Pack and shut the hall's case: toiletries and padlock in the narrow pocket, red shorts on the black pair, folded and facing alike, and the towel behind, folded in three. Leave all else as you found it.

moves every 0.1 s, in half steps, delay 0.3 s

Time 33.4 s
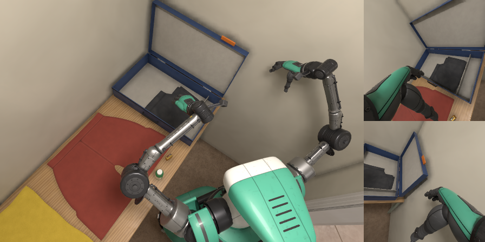C563 R639691408500600499460501592096t515488623i521606624m504606625r487607622l472604602e695698342 L533711367500600499540499408096t515512623i521394624m504394625r487393622l472396602e486693289

hold
E509504
E532515
E565530
E599546
E626558
E641565
E642565
E629559
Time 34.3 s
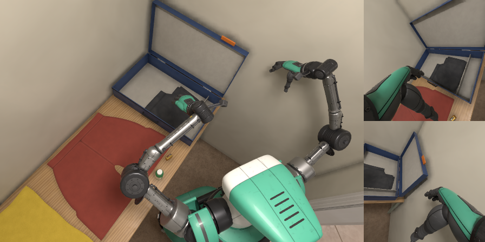C563 R639691408500600499460501592096t515488623i521606624m504606625r487607622l472604602e695698342 L533711367500600499540499408096t515512623i521394624m504394625r487393622l472396602e486693289

E603547
E566530
hold
hold
hold
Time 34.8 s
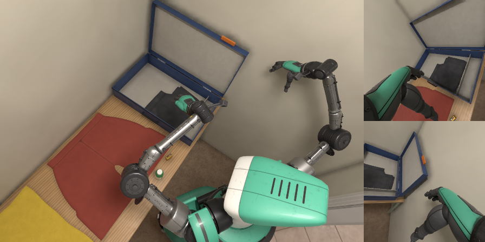C563 R639691408500600499460501592096t515488623i521606624m504606625r487607622l472604602e695698342 L533711367500600499540499408096t515512623i521394624m504394625r487393622l472396602e486693289

hold
hold
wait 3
Li501500500m501500500r500516501l500505502
Li502500500r500544493l502529507
Li502500500m502500500r502562465l506558491
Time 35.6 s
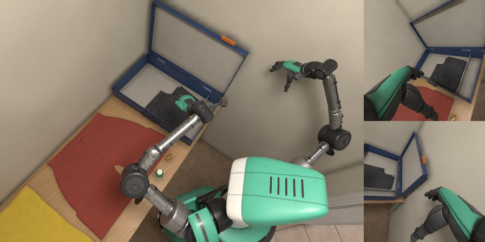C563 R639691408500600499460501592096t515488623i521606624m504606625r487607622l472604602e695698342 L533711367500600499540499408096t515512623i521394624m504394625r487393622l472396602e486693289

Lr503549448l507559463
Lr502520457l505534455
Li501500500r501504480l501508467
hold
Lt500499500i500505501m500502500r500501495l500499495
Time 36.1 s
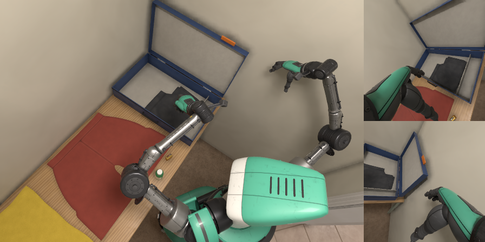C563 R639691408500600499460501592096t515488623i521606624m504606625r487607622l472604602e695698342 L533711367500600499540499408096t515512623i523394624m506394625r490460580l479460583e486693289

L498514492500498500500t500493501i500510501m500507500
L494534485500496500500t500489501i500514501m500512500
L490558478500494500500t500485501i500512500m500512500
R499498498 L486574471500494500500t500487500i500511500m500512500
L484588465500492500500t500487500i500511500m500512500
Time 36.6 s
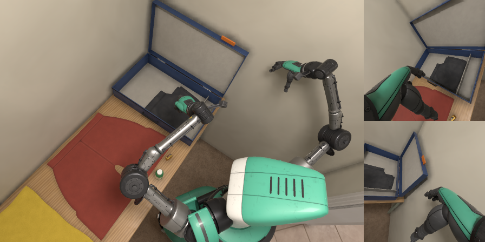C563 R639691408500600499460501592096t515488623i521606624m504606625r487607622l472604602e695698342 L533713366500600499541499409093t515508624i524402626m506398625r490460566l478461560e486694288

L484594463500492500500t500486500i500512500m500512500e468536465
L483598461500490500500t500493500i500506500m500512500e472536466
L483598461500490500500t500496500i500505500m500505500e474536466
L485602461499490498500t500497500i500503500m500505500e478544471
L486600462499492498500e477542469
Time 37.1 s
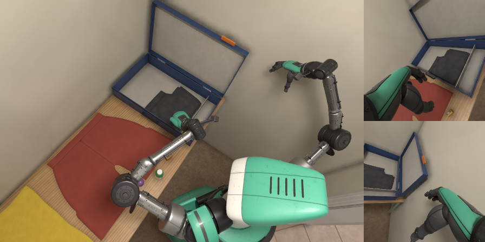C563 R639691408500600499460501592096t515488623i521606624m504606625r487607622l472604602e695698342 L529734358500600500547500412053t515487624i524421626m506418625r490460566l478461560e479702282

L487602466500492500500t500499500m500501500e485538475
L488602472500492500500t500493499i500504499m500504499r500499499l501500499
L492606477500492500500t500501500i500501500m500501500r500499500l501500500
L495604481500492500500t500499500i500499500
L496594485500494500500r500500501
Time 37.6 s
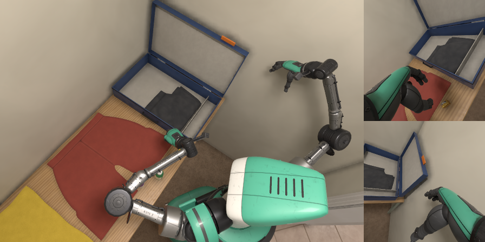C563 R639691408500600499460501592096t515488623i521606624m504606625r487607622l472604602e695698342 L525760349500600500554500416044t515483624i524425626m506424625r490460566l478461560e473712274

L496582486500496500500e498528501
L497564488500496500500
L497546490
L498526494
L499510498
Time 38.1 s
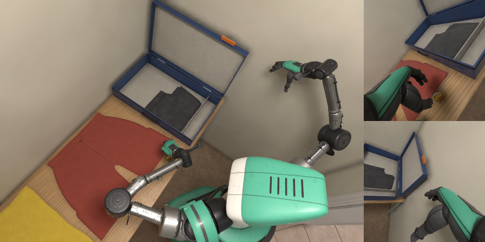C563 R639691408500600499460501592096t515488623i521606624m504606625r487607622l472604602e695699342 L524785345500600500558500419042t515482624i524425625m506425625r490460566l479461560e471723273

hold
hold
L500514500
L500528500
L500542500
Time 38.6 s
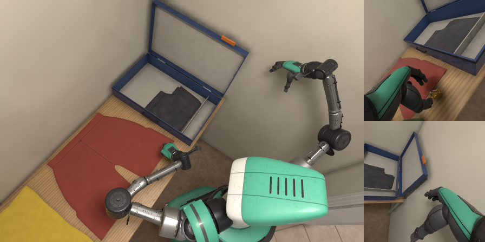C563 R639691408500600499460501592096t515488623i521606624m504606625r487607622l472604602e695699342 L524789344500600500559500419042t515482624i524425625m506425625r490460566l479461560e471725273

L500546500
L500550500
L500548500e505514511
L500540500
L499530498
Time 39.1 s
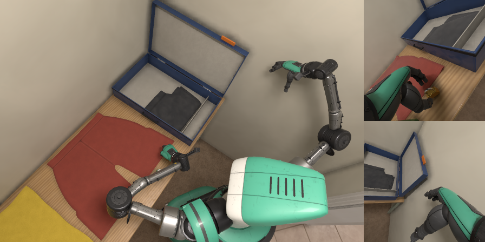C563 R639691408500600499460501592096t515488623i521606624m504606625r487607622l472604602e695699342 L524798344500600500559500419042t515482624i524425625m506425625r490460566l479461560e472729274

L499518498
hold
hold
hold
hold
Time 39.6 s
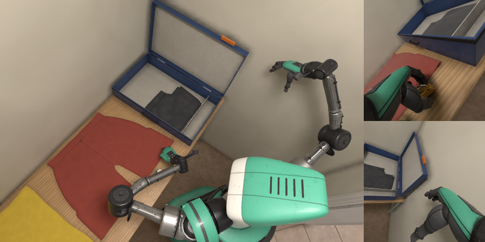C563 R639691408500600499460501592096t515488623i521606624m504606625r487607622l472604602e695698342 L524806344500600500559500419042t515482624i524425625m506425625r490460566l479461560e472732276

Lt500497500i500503500m500503500
Lt500495500i500505500m500505500
Lt500495500i500505500
Lt500496500i500505500m500505500
Lt500496500i500505500m500505500
Li500505500m500505500
Lt500496500i500505500m500505500
Lt500496500i500505500m500505500
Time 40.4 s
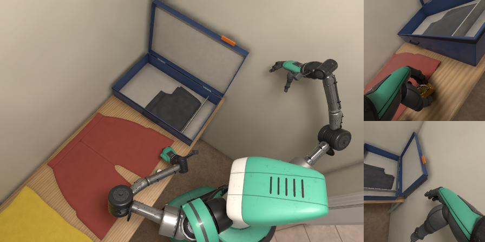C563 R639691408500600499460501592096t515488623i521606624m504606625r487607622l472604602e695698342 L524806344500600500559500419030t515476624i524431625m506431625r490460566l479461560e472732276

Lt500496500i500505500m500505500
Lt500496500i500506500m500505500
Lt500496500i500506500m500505500
Lt499500500i500501500m500501500
Lt500492498i499503498m500503498r500500499l500500499
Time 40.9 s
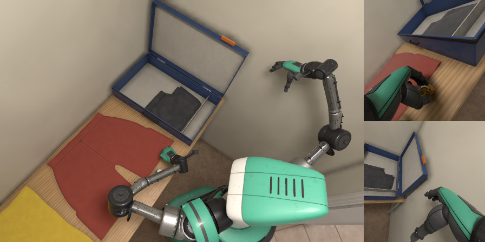C563 R639691408500600499460501592096t515488623i521606624m504606625r487607622l472604602e695698342 L524806344500600500559500419018t515471624i524438626m506439626r490460566l479461560e472732276

Lt501484495i499506497m500506496r500500497l500500497
Lt502479493i498509496m500509495
Lt502481493r500500497
Lt502481494i498510497m499509496r500500497l501500498
Ll501499498
Lr500500497l501499498
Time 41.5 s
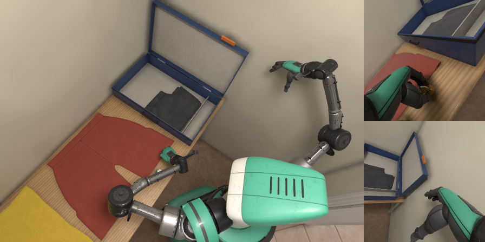C563 R639691408500600499460501592096t515488623i521606624m504606625r487607622l472604602e695698342 L524806344500600500559500419013t515469624i524440625m506441625r490460564l479460558e472732276

Lr500500497l500500498
hold
L500488500r500499497l500500498
L502472501
L502454501500502500500
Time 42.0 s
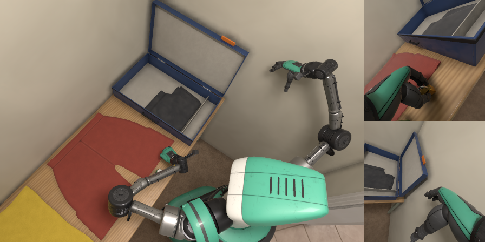C563 R639691408500600499460501592096t515488623i521606624m504606625r487607622l472604602e695698342 L524806344500600500559500419013t515468624i523440625m506441625r490460560l479460555e472732276

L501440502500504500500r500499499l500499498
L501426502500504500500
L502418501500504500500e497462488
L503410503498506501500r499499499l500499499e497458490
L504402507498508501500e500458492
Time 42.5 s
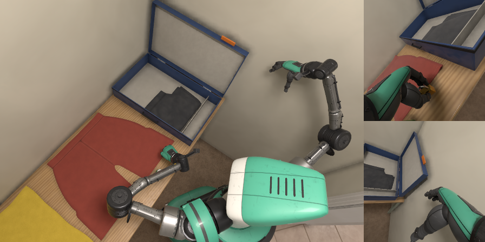C563 R639691408500600499460501592096t515488623i521606624m504606625r487607622l472604602e695698342 L524798344500600500558500419013t515468624i523440625m506441625r490459557l479459552e472729274

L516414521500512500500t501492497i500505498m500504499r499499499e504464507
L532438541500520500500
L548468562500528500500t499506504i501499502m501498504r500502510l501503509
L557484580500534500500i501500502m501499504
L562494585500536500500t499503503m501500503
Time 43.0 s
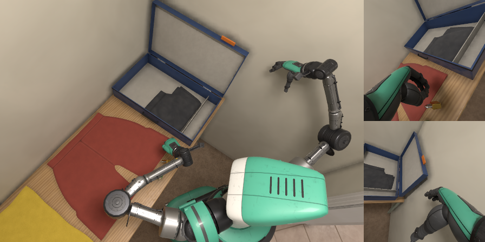C563 R639691408500600499460501592096t515488623i521606624m504606625r487607622l472604602e695699342 L525776346500600500553500415000t516456621i523447623m505449622r490458556l478458551e471719272

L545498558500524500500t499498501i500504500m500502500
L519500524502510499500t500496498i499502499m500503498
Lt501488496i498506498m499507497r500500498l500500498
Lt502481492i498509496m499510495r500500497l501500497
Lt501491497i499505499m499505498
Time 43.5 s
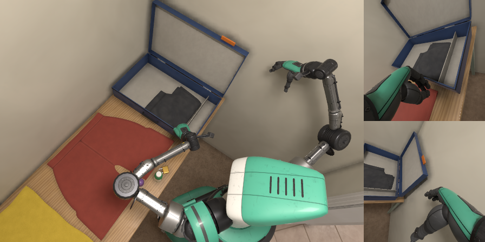C563 R639691408501600499460501592096t515488623i521606624m504606625r487607622l472604602e695699342 L538771364500600499529499404000t515460624i524447626m506448626r490460566l479461559e478717288

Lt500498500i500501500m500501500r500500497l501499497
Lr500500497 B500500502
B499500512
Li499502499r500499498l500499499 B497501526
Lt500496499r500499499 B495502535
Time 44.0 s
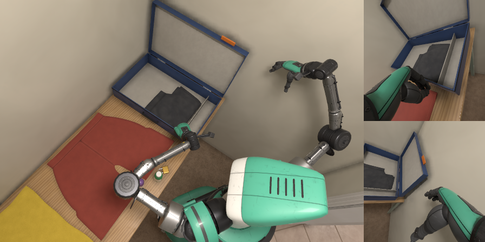C563 R639691408500600499460501592096t515488623i521606624m504606625r487607622l472604602e695699342 L539771364500600500528500404000t515457624i524449625m506451625r490460563l479461556e478717288

B496502531
L500498498 B498501517
Lm500502499 B499500506
B500500503
B500500504
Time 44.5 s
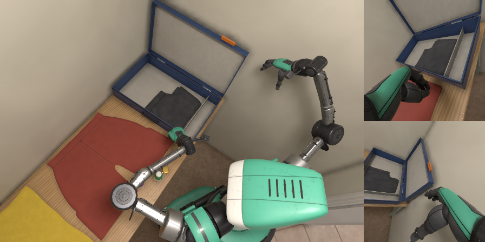C563 R627691409501600499452501588096t515488623i521606624m504606625r487607622l472604602e688699349 L530771357500600500536500407000t515458624i523449625m506450625r490459560l479459554e476717276

B499500505
B499500507
B499500508
B499500509
Lt500497498m499501499 B498500511
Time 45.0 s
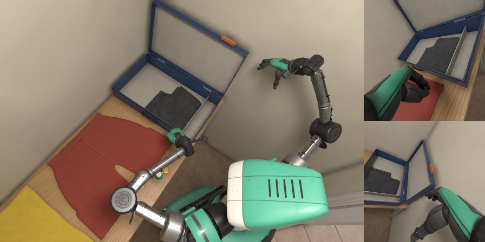C563 R625691410501600499451501587096t515488623i521606624m504606625r487607622l472604602e686699350 L529771356500600500538500408000t515458624i523449625m506450625r490459560l479459554e476717274

B499501513
B498501514
Lt500496499m500502499 B498501515
B498500516
B498501516
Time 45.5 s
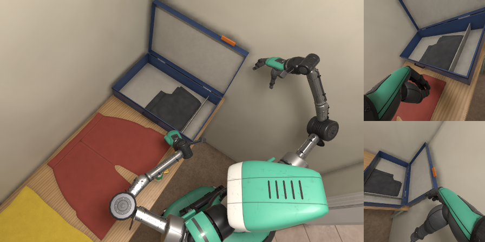C563 R619691410501600499448501585096t515488623i521606624m504606625r487607622l472604602e683699353 L526771353500600500541500409000t515458624i523449625m506450625r490459560l479459554e476717269

B498501517
B498501518
B498500518
B498501518
B498501519
